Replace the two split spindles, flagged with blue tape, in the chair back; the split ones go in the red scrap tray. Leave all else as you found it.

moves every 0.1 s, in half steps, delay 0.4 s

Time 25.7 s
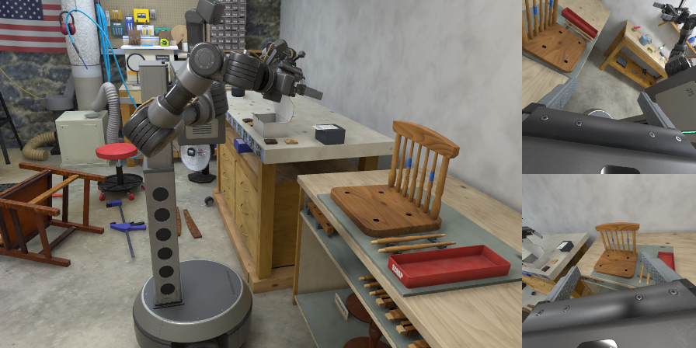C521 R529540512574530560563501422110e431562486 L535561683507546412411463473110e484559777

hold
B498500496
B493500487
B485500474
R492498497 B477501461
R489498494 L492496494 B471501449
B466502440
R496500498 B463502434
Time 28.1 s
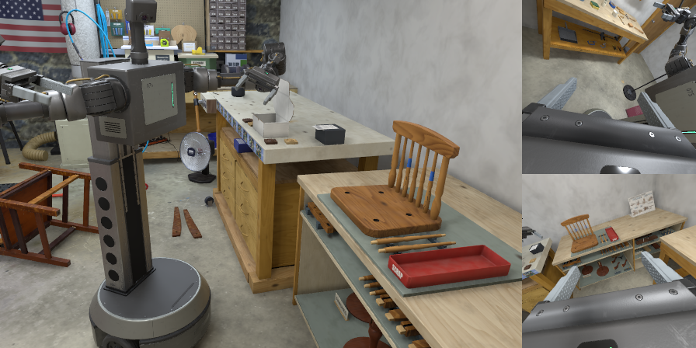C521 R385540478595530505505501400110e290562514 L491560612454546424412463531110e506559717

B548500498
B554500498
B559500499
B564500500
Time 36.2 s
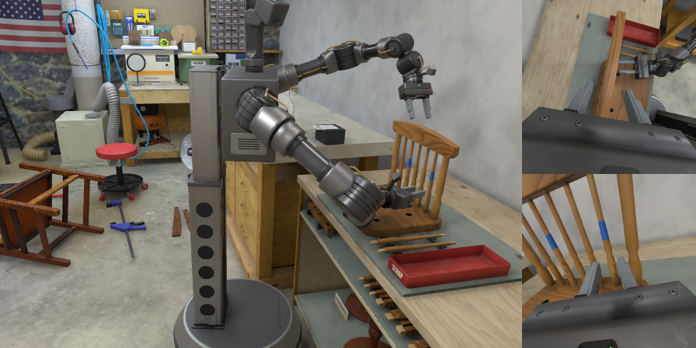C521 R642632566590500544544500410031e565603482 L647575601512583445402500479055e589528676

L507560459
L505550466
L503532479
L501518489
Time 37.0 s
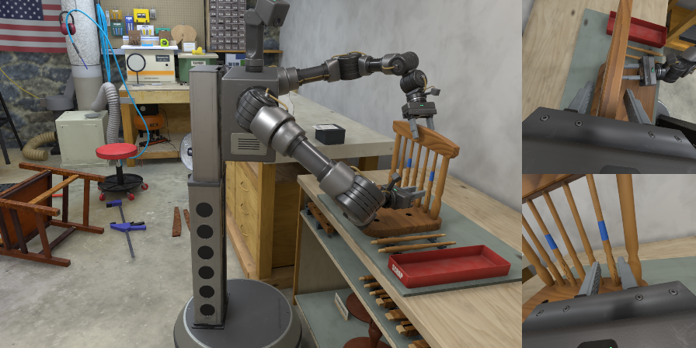C521 R642632565590500544544500410031e566603482 L649591590512583445402500479055e593538669

L500498500502500499460
L500500500500500500460
L500500500500500500463
hold
L500500500500500500500
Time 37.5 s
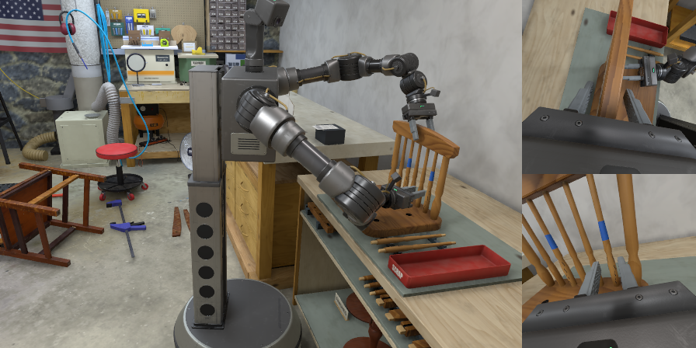C521 R642632566590500544544500410031e566603482 L649592590512583445402500479051e593538668

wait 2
R510500505 L500496500
R520500511 L500488500
R534500518 L500472500
R542500522e525492532 L498458501
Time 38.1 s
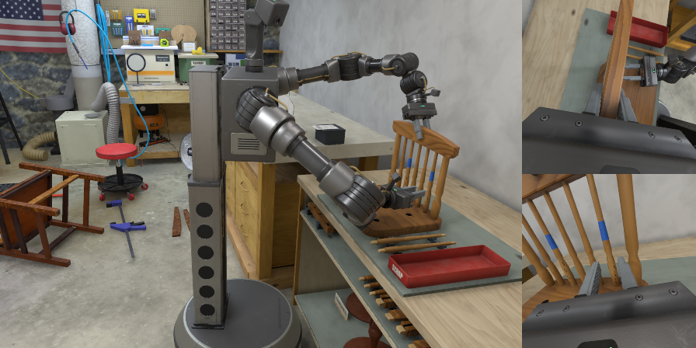C521 R642632566590500544544500410031e566603482 L649592590512583446402500478024e593538668

R545500522 L498442501
R541498520 L498430501
R527500513 L498424501
R514500507500502500469 L499426498
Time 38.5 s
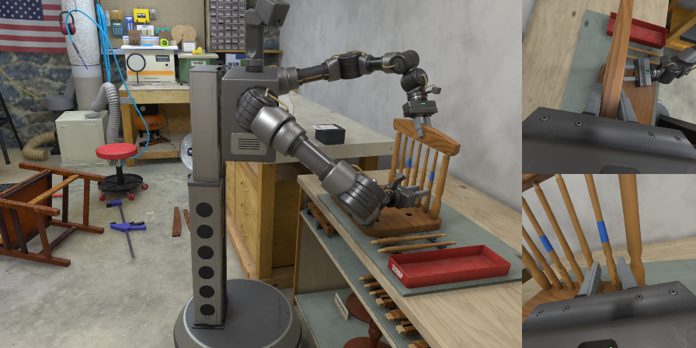C521 R648632568590500544544500410031e567603485 L649589590512583446402500478024e593536667

R504498502 L499440498
L499460498
L500480503
hold
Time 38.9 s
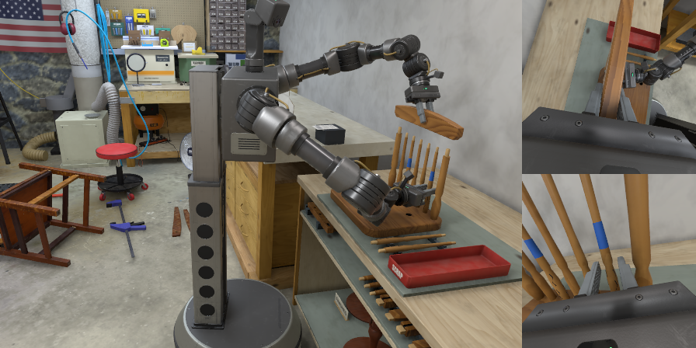C521 R655632572590500544544500410031e571602491 L649574590512583445402500478024e591528665

L500498500
hold
hold
hold
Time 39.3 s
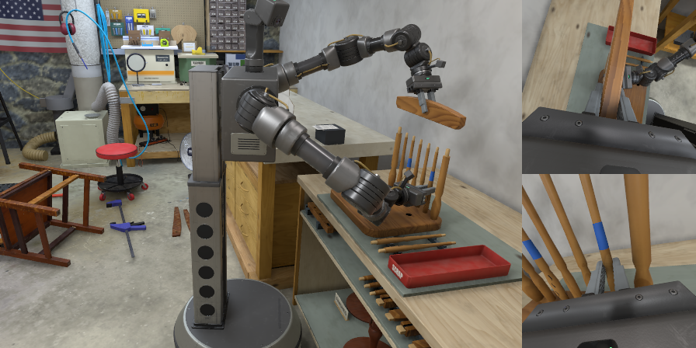C521 R655632572590500543543500410016e572602491 L649567590512583446402500478024e588522661

hold
R498492501
R498480501 L498498501
R500464500
R497454500
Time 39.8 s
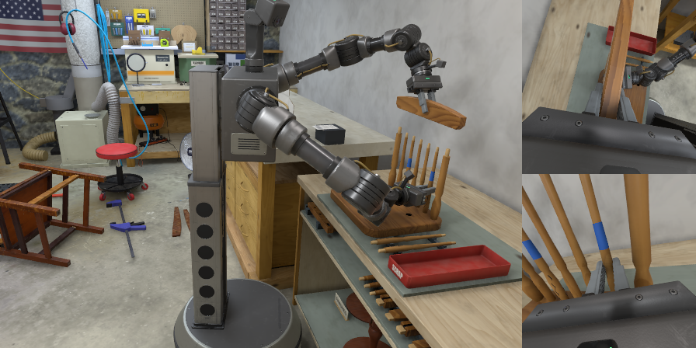C521 R655632572590500543543500410016e572602491 L649568590512583446402500478024e588522661

R486450493500498500500
R474456485
R458470470498500504500
R448486455497500508500e477472443
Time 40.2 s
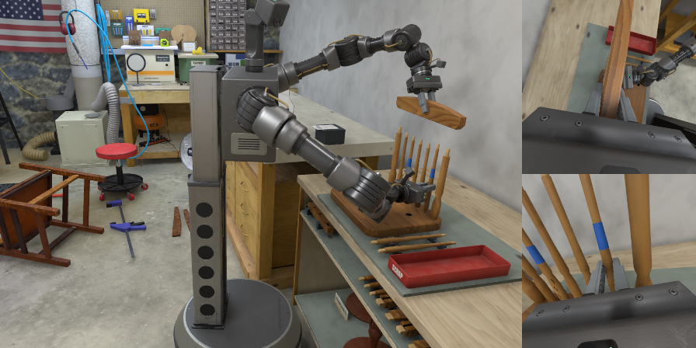C521 R655628572590500543543500410016e572600490 L649568590512583446402500478024e588522661

R456498440493500516500e474456433
R471508430488502523500e471440430
R483512422486502530500
R488516418485502534500
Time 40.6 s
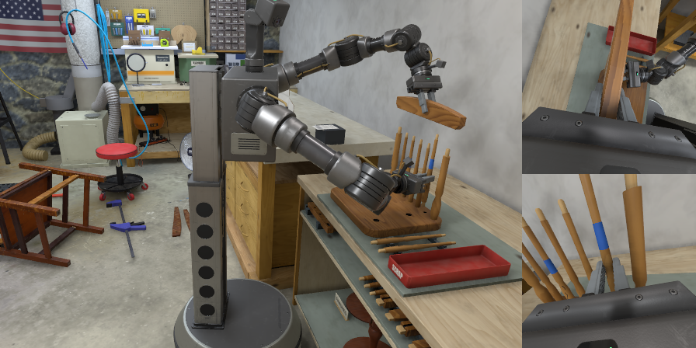C521 R650620569590501544544500410016e571595483 L649568590512583446402500478024e588522661

R491516416483502536500
R492514417483502536500
R491514416483502536500e477420467
R489516414483502536500e478424471
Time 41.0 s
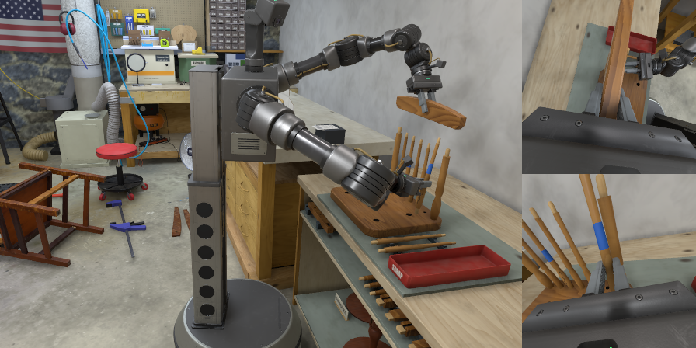C521 R643621555589518542543500410016e565583468 L649567590512583446402500478024e588522661

R489518417483502536500
R492520423484504537500
R493524430484506537500
R493528437484506537500
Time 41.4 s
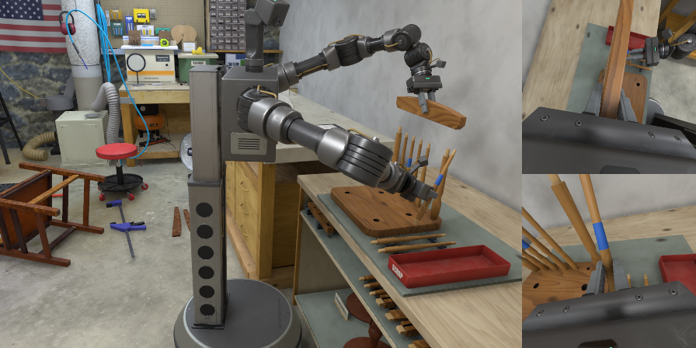C521 R642624537581545537541500409016e558566458 L649568590512583446402500478024e589522661

R494530444487506537500
R493530446487508537500
R493530446487508535500
R493530446487508535500e534478534
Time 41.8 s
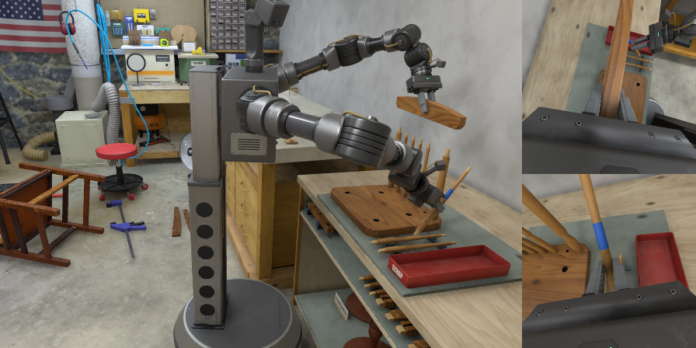C521 R640628520568568529539501408016e556555455 L649568590512583446402500478024e588522661

R494530447487508535500
R493528446486508536500
R491528447487508537500
R491526447489506536500
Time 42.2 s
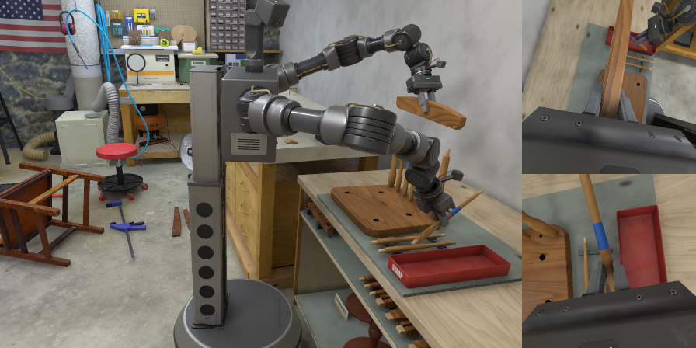C521 R638635508548585519533502406016e560551459 L649568590512583446402500478024e588522661

R491526447489506533500
R492522451489506530500e543522556
R494516466491506523500e535524547
R496510480495504515500
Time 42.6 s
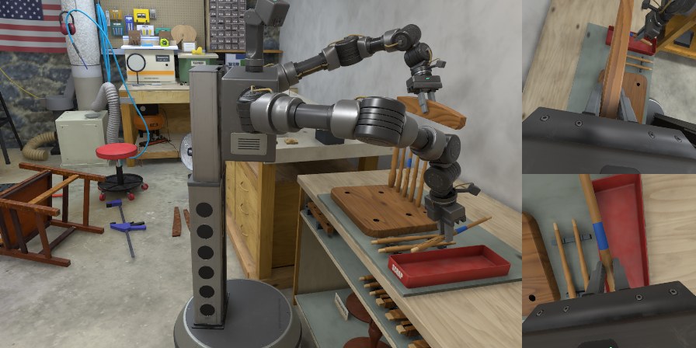C521 R637641496525596509527502404016e568548468 L649568590512583446402500478024e588522661

R498504489495502507500
hold
hold
hold
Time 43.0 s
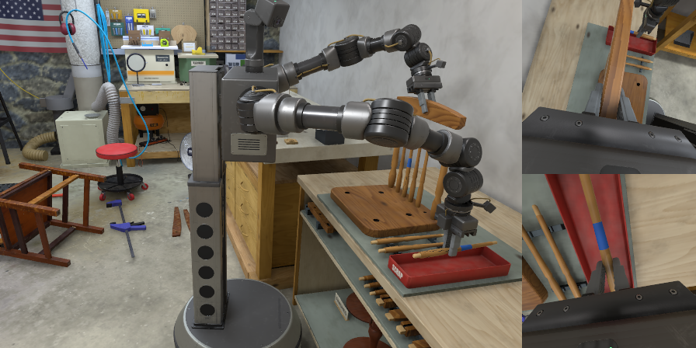C521 R635646486503600502522501403016e576552478 L649568590512583446402500478024e588522661

R500510500
R500524500
R500542500
R501554502
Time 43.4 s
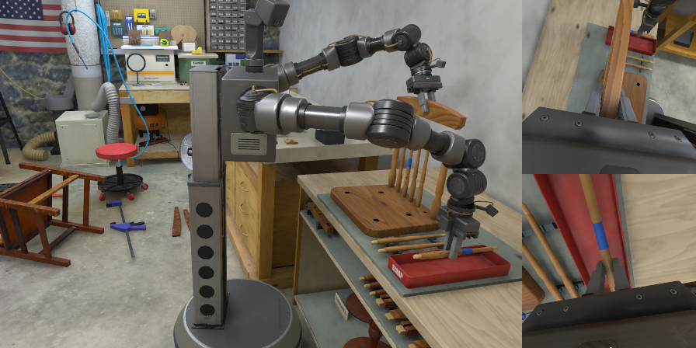C521 R635647485500600500522500402016e578552481 L649568590512583446402500478024e588522661

R500554500
R502546499
R500530500
R500516503500498500510
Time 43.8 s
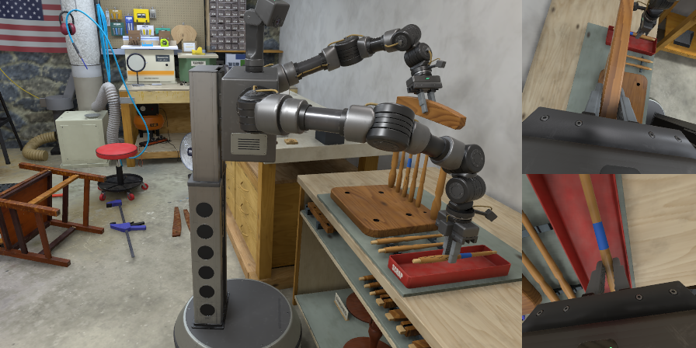C521 R635652485500600500522500402016e579556482 L649568590512583446402500478024e588522661

R498504501500498500509
hold
hold
hold
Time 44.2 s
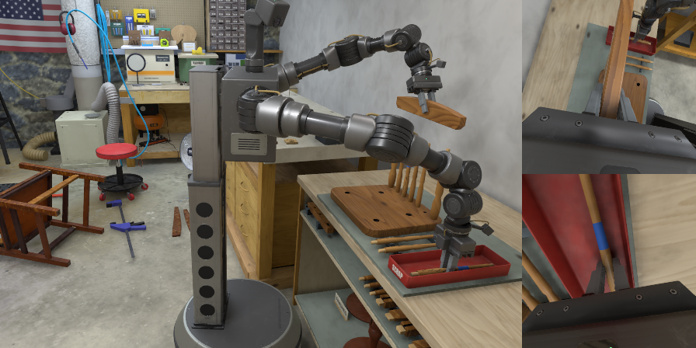C521 R636662485500600500522500402016e580563484 L649568590512583446402500478024e588522661

hold
hold
hold
R500500500
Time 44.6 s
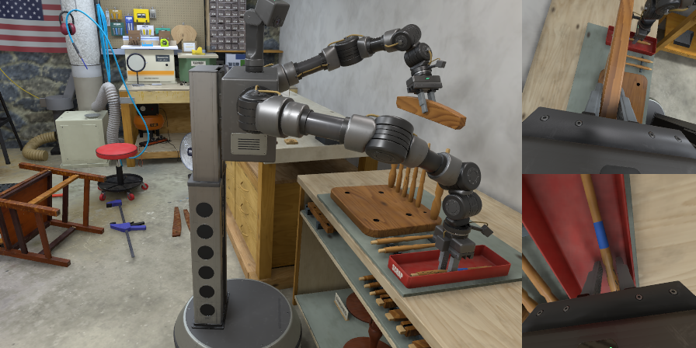C521 R636662485500600500522500403026e580563484 L649568590512583446402500478024e588522661

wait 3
R498486501
R498472501
R500452500
R498438501
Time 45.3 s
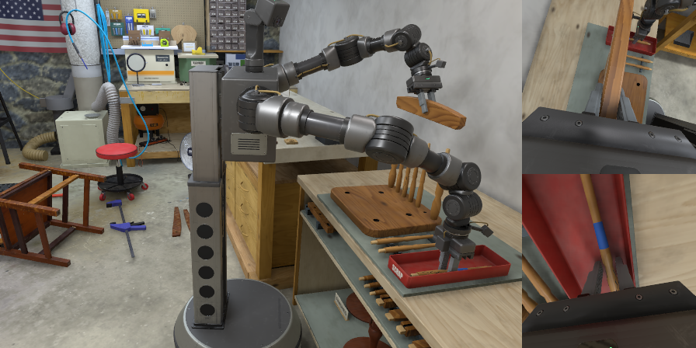C521 R636662485500600500522500403025e580564485 L649568590512583446402500478024e588522661

R494434508496502498500
R490444519490502498500
R481464540482500497500
R474486556473500497500
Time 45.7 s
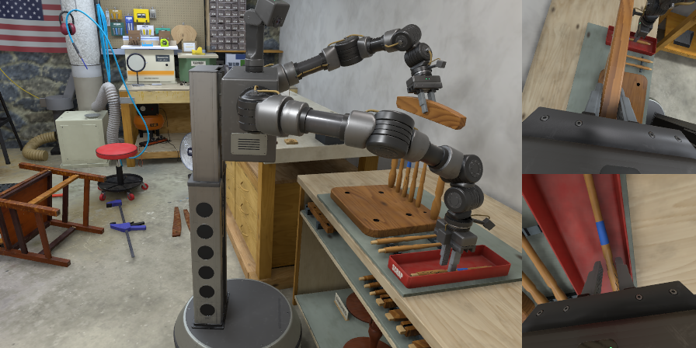C521 R636655485500600500522500403025e580560483 L649568590512583446402500478024e588522661

R469502569468500493500
R469508574465500493500
R464510578465500493500
R464510578465500493500
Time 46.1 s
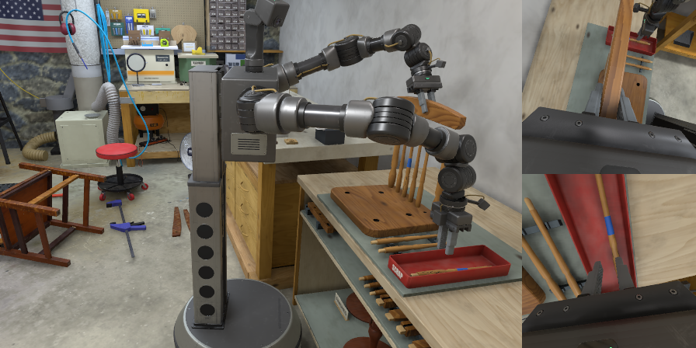C521 R633646491502599490522490403025e578551481 L649568590512583446402500478024e588522661

R466510574465500493500e538498615
R470508566468500493500e533492627
R476504549476500494500e521492604
R485502531485500497500e510498570
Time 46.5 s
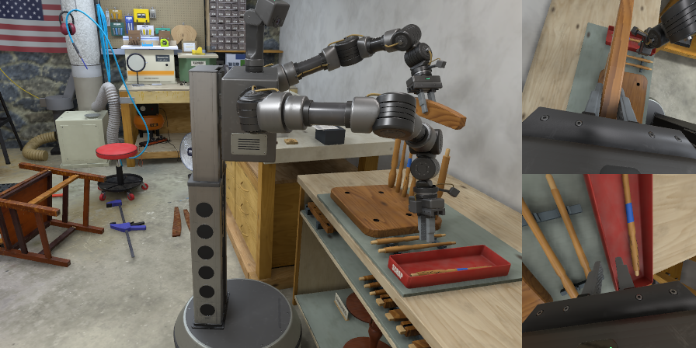C521 R626647507508594466520465409025e584550492 L649568590512583446402500478024e588522661

R493502514e504500536
Re502500514
hold
R498500501500500500500
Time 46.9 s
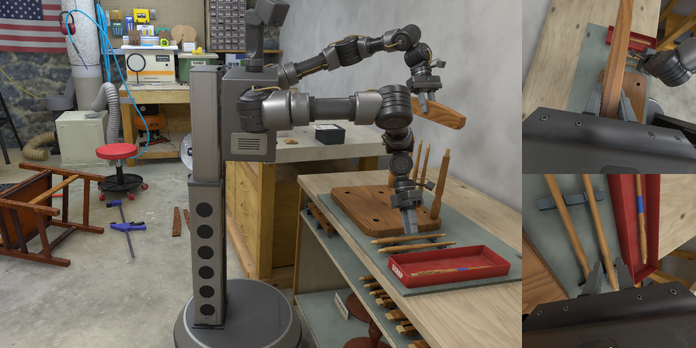C521 R620649519512584447519446418025e590549516 L649568590512583445402500478024e588522661

R498498501
R499500498
R499508493
R502518487
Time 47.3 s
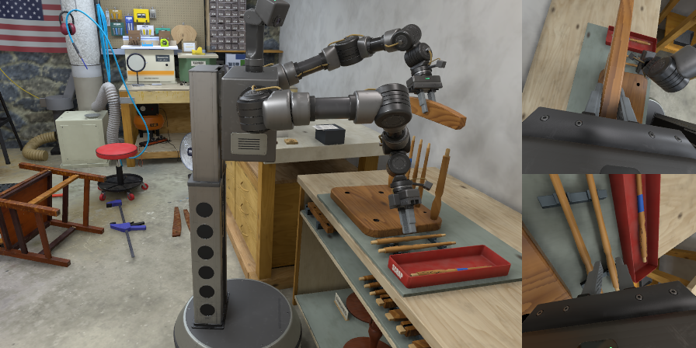C521 R620649520512583446519445419025e591549521 L649568590512583446402500478024e589522661

R504530480
R505538475
R505540475
R505534478
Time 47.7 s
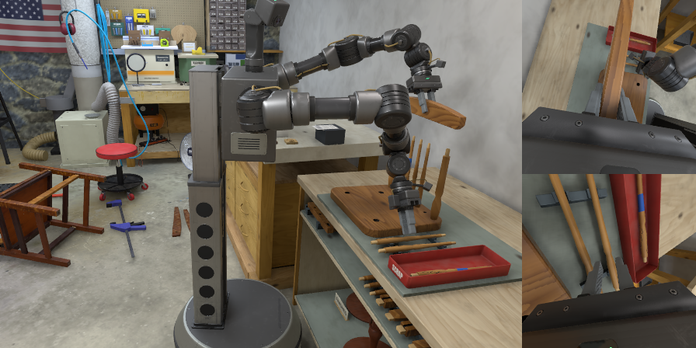C521 R620650519512583446519445419025e591550520 L649568590512583446402500478024e589522661

R503522485
R501510492
R499504498
hold
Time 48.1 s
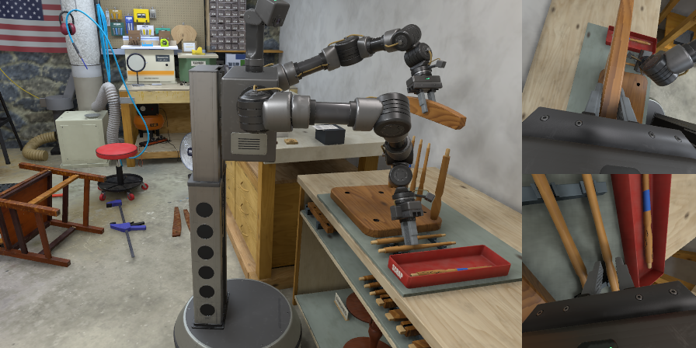C521 R621658514511583446519445419025e591555518 L649568590512583446402500478024e589522661

R500500500500500500476
hold
hold
hold
